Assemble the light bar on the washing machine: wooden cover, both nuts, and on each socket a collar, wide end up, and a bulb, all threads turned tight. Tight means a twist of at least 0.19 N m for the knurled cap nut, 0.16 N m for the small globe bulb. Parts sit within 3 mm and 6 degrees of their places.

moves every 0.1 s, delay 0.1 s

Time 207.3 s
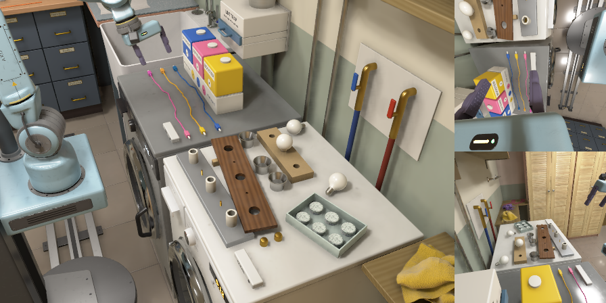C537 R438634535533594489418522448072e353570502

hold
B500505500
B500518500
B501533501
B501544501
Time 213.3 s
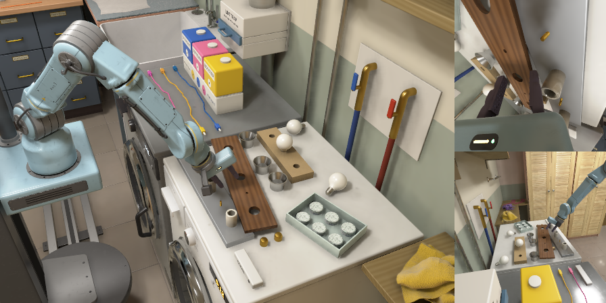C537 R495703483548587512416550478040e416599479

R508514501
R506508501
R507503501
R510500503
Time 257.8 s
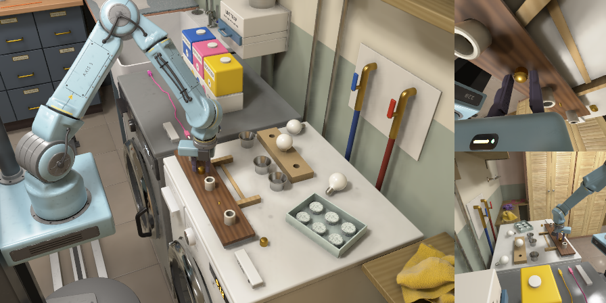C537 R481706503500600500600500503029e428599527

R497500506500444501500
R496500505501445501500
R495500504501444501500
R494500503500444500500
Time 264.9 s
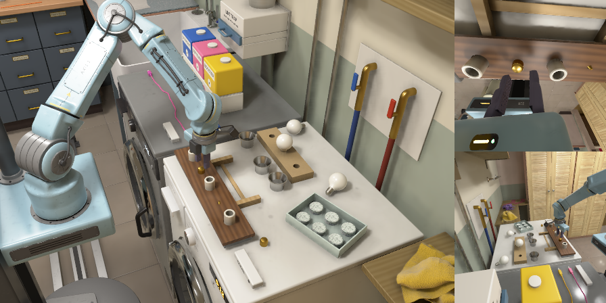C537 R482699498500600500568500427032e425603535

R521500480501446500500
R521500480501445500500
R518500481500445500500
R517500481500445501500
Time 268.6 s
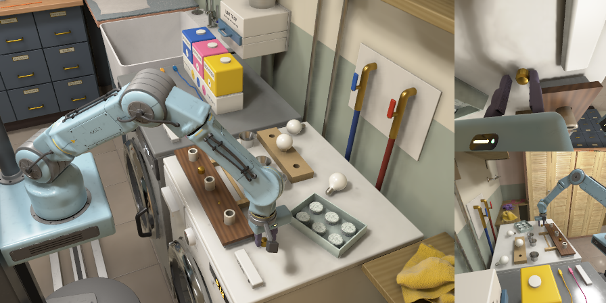C537 R519715439500600500409500458032e457612448

hold
hold
hold
hold
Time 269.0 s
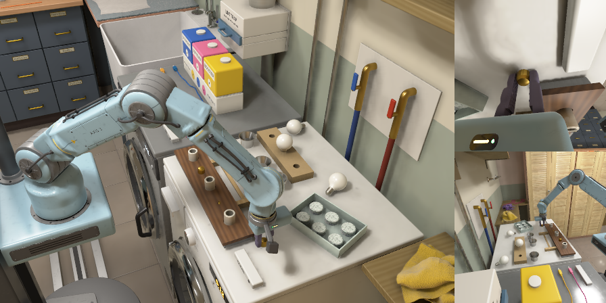C537 R519715439500600500409500458020e458612448

hold
R500497500500500500490
R500491500
R500479500
R500469501500499500500
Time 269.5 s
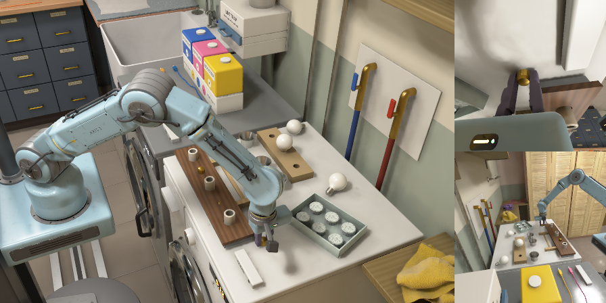C537 R519713439500600500409500458020e457611448

R497465504500496500500
R491469509500492500500
R480479520500484500500
R470489531500475500500
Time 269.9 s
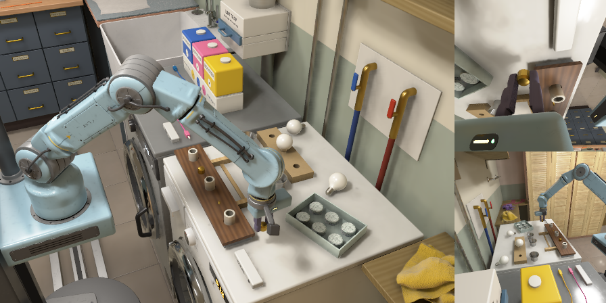C537 R517700441500600500412500453020e451603450

R463497537500468500500
R461500540500466501500
R462500540500467501500
R466500537501469500500
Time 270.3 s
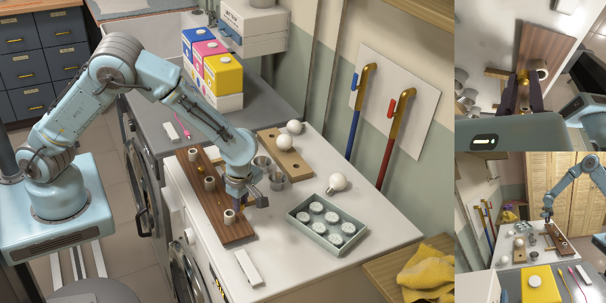C537 R503697455500600500440500420020e441593454

R475502526501478500500
R486506515500488500500
R495509507500495501500
R499509502
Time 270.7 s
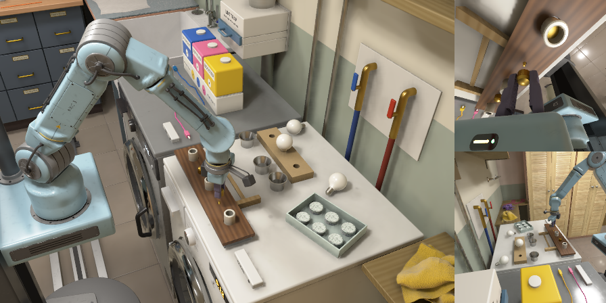C537 R491699467501600500470500405020e436589457

R500506500
hold
hold
R500500499
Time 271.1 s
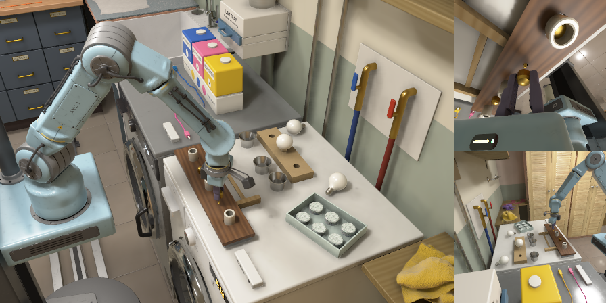C537 R491701468500600500471500404020e438590457

hold
hold
hold
R500500499
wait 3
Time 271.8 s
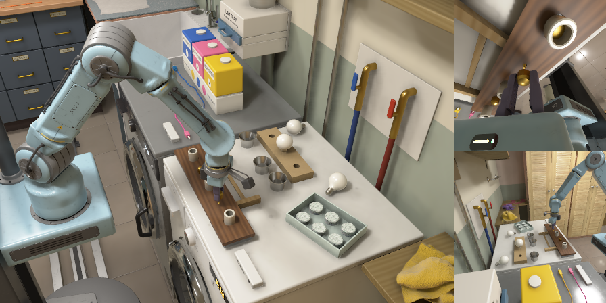C537 R491701467500600500471500404020e438590456

R500504501
R500507501
R500510500
R500511500
R500510500
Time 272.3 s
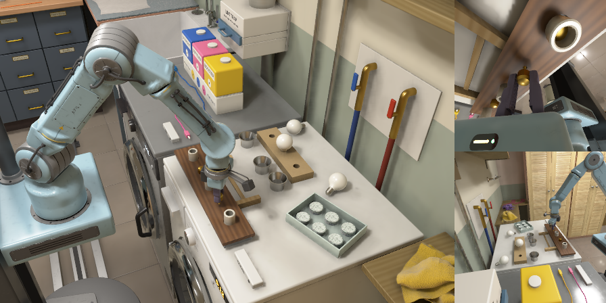C537 R491704467500600500471500404020e440591456

R500507500500501499500
R500503500500508499500
R499501501500518500500e501498510
R498501502500534500500
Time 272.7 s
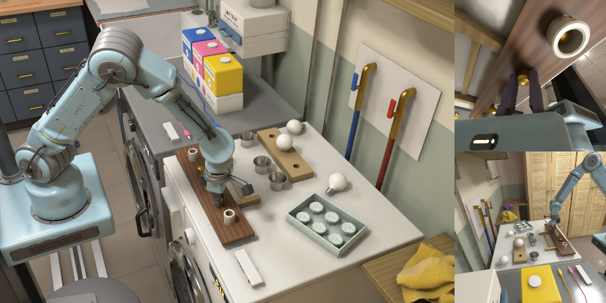C537 R491707467500600500466500406020e441593457

R497501503500548500500
R497501504499555500500
R498501504499556501500
R499501505500556500500
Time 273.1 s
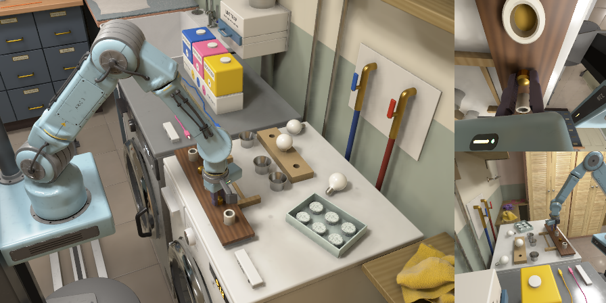C537 R490707468500600500417500444020e441591464

R500501505500557500500
R501501505499557501500
R502501505499556501500
R503501504499556500500e502504528
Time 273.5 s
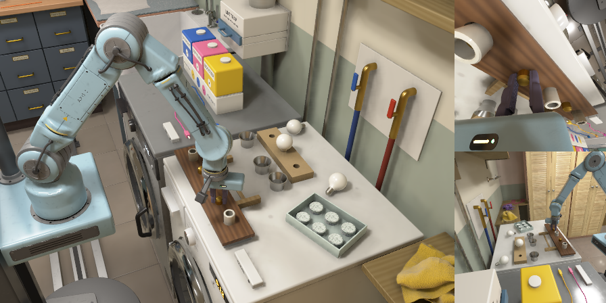C537 R490707471500600500403500524020e442591474

R504501504499556500500e503505528
R505501503499557500500e504505526
R505501502500556500500e504506525
R505501501499557499500e504508525
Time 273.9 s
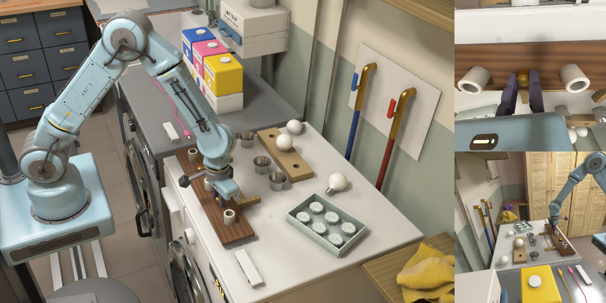C537 R491707472500600500453500588020e443592485

R505501500499556500500e504509525
R505501499499556500500
R505501498499556500500
R504501497499555500500
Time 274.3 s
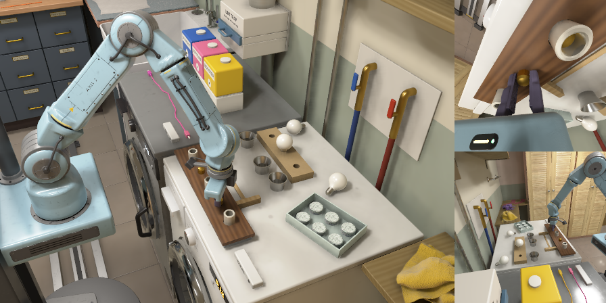C537 R493707472500600500535500594020e444596495

R504501496499556500500
R503501495499557500500
R502501495499556500500
R501501495499556500500
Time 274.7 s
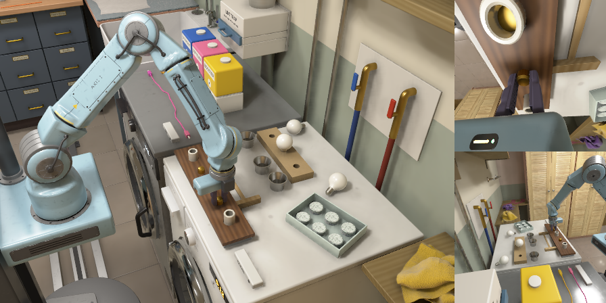C537 R494707471500600500593500538020e446601505

R499501495499555499500
R498501495499556499500e505521527
R498501496499556500500
R497501496499556500500
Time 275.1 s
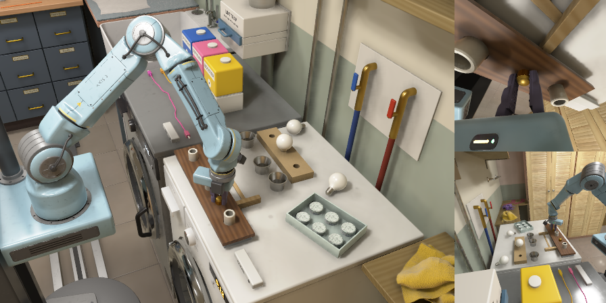C537 R494707469500600500590500456019e448609516

R496501497499555499500
R495500498499556499500
R495500499499556499500
R495501500499556500500
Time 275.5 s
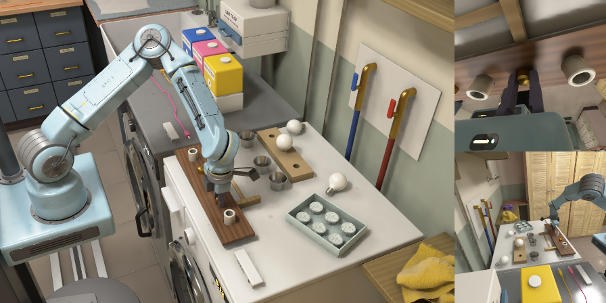C537 R493707468500600501528500404019e450619525

R495501501499556500500
R496501501499555500500
R496501502499556500500e502535521
R497501503498555500500e501536520
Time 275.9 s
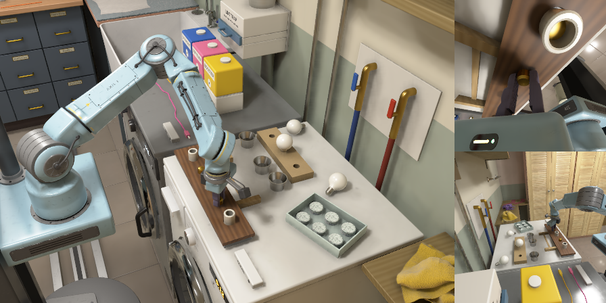C537 R491707468500600501447501415019e451630533

R498501504498553500500
R499501503499542500500
R499501502499526500500
R500501501499513500500
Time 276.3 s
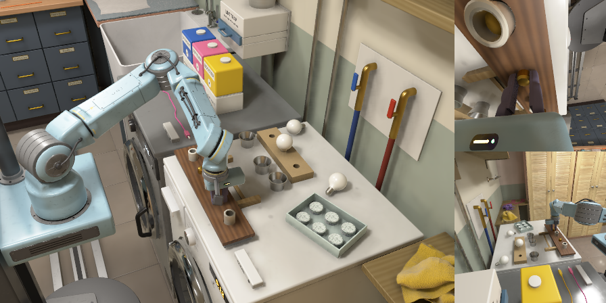C537 R490707470500600500404500473019e451643540

hold
hold
R500501500500499500510
R500501500500499500509
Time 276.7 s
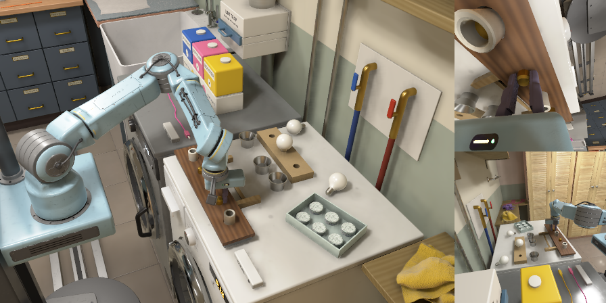C537 R490707470500600500401500485019e451645541

hold
hold
R500499500
R499496499500495500500
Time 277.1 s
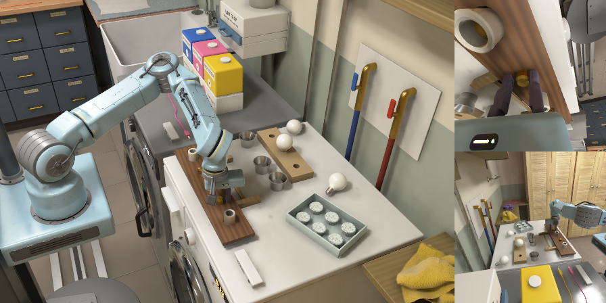C537 R490708470500600500401500484029e451645541

R498493498500487500500
R498495496500471501500
R501498495500455501500
R504500494501446501500
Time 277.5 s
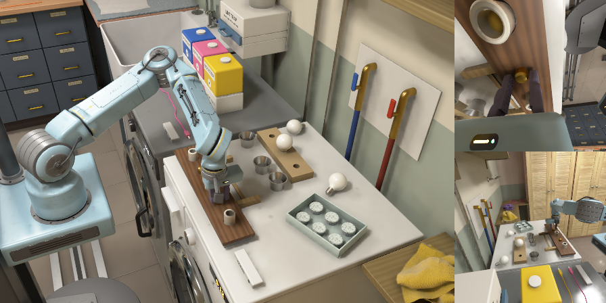C537 R489706469500600500411500454029e450640539

R504500495501444500500
R505500496501444500500
R506499498500443500500
R507500499500443500500
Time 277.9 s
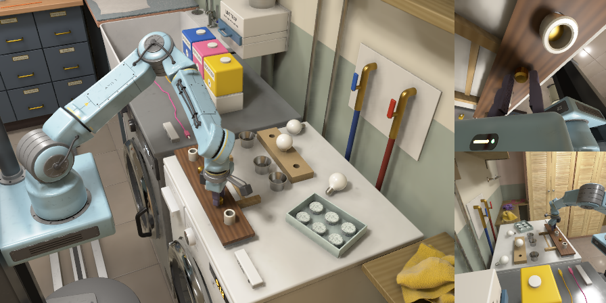C537 R491706467500600500474500403029e450626531

R507500500501443501500e498476480
R506500501501444501500
R506500503500444501500
R505499505500444500500
